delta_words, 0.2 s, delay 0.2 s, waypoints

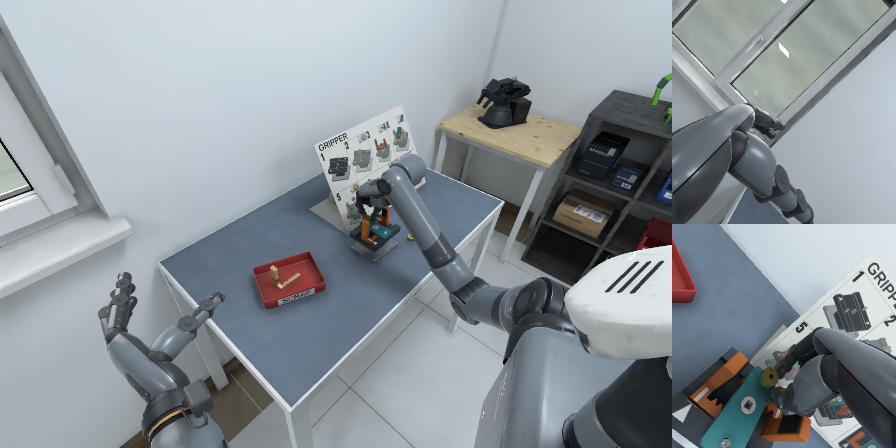R 98 687 847, 6 99 10, -78 -2 62, 1, tips 17 34 123, 25 60 124, 6 44 74, -13 40 66. L -219 379 300, 7 1 100, 99 14 -7, 96, tips 17 13 122, 29 -106 123, 6 -107 125, -18 -107 121. Camera 1582, 0 65 76, 100 0 0

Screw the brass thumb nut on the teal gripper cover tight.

R left 21 up 1 near 14 tipaway 0 open 4t500496501i500502501m500500501r500500500 L right 1 away 1 tipaway 0
